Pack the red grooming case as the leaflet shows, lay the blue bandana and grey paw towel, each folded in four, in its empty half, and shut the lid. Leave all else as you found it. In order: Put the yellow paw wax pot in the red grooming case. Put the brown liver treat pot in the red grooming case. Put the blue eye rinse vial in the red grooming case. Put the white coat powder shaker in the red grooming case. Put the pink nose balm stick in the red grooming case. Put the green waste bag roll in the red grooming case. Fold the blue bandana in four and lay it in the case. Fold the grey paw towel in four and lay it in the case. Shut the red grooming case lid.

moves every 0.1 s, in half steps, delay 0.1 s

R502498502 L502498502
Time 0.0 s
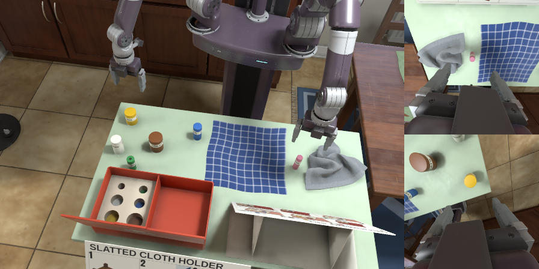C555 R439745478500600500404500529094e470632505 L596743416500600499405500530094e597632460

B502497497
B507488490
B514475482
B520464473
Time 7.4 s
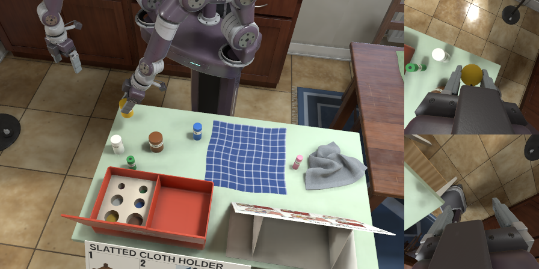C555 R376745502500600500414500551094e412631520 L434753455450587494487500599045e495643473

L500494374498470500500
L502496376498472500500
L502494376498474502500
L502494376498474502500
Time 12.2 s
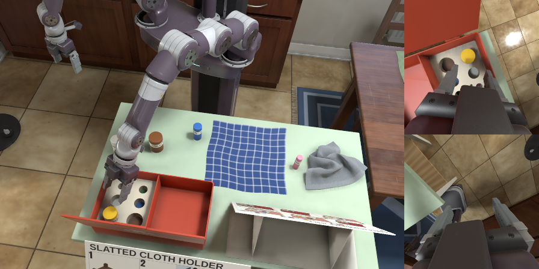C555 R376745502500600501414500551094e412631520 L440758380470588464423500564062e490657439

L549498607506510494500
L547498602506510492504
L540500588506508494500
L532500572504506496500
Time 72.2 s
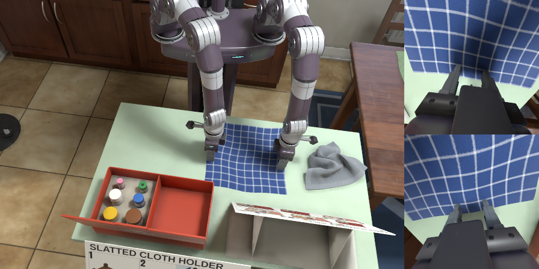C555 R517789433500600500486500401050e506668457 L583789425500600499514501599051e579667451

R498506506500500500490 L500506504502500500490
R498506504500500500490 L500506504502500500490
R498506504500500500490 L498506504500500500490
R498506504500500500490 L500506504500500500490
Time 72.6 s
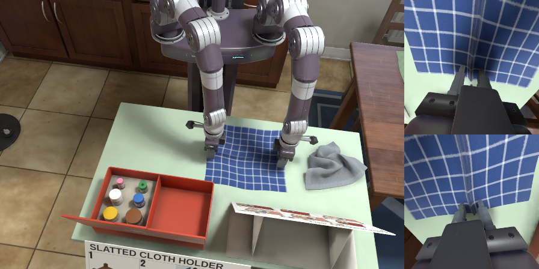C555 R517789433500600500486500401030e505667457 L583789425501600499514501599031e579667451

R498506504500500500490 L500506504502500500490
R498506502500500500490 L500506504502500500490
R500506502500500500490 L498506504502500500490
R498506502500500500494 L498506504500500500490
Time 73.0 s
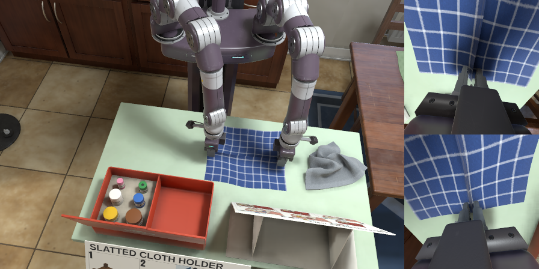C555 R517789433500600500486500401011e506667457 L583789425501600500514500599012e579667451

R498506502500500500494 L500506504500500500494
R498502504 L500502506502500500495
R498498504 L498498506
L498498504500500500495
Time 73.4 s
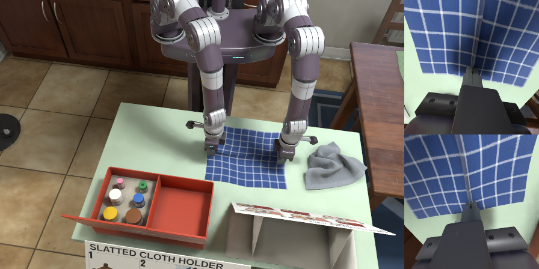C555 R517788433500600500486500401002e505667457 L583789425501600500514500599002e579667451

R498496504 L500496504
hold
hold
hold
R500480500 L498480500
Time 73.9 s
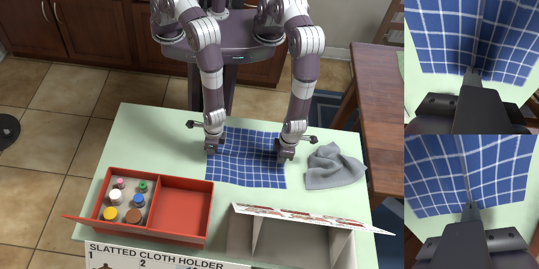C555 R517788433500600500486500401002e505667457 L583789425501600500514500599002e579666451

R500460500 L496460500
R500444500 L492442500
R498432498500502500500 L488432493500502500500
R489432489498506498500 L479432479498504500500
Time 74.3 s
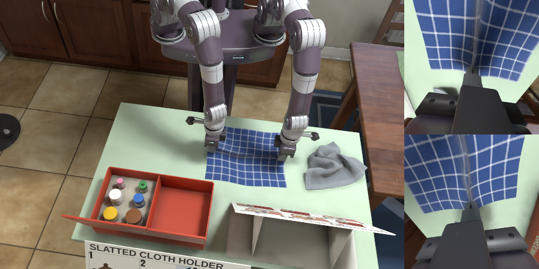C555 R517779433500600500486500401002e504657461 L582779425501600499514501599002e577657455

R477438481496510498500 L470438462496508500500
R467440472496512498500 L459438446494512500500
R460438466494514498500 L451436433492514500500
R456438464492516498500 L446438425492516500500
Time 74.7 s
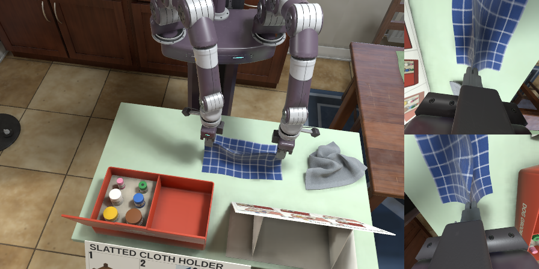C555 R511765428502600496478497402002e496647464 L575765415501600496521504598002e571650457

R456440464492518498500 L444442423492518502500
R456444462492518498500 L442444423490518501500
R456446462492516498500 L444446423490518501500
R456448462490518497500 L442448423490518499500
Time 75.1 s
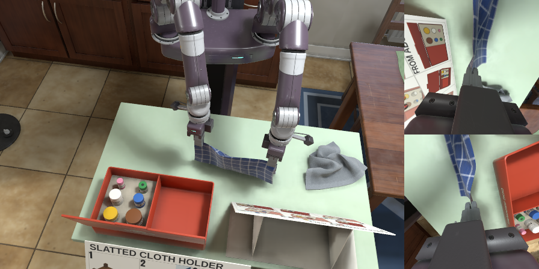C555 R502752419503599490466492406002e488639466 L563753398500599490534510594002e564650456

R460456468490518497500 L444456429488518499500
R478490493494514498500 L466490464490514501500
R499526522496508500500 L492528504494508502500
R514548539 L513548529
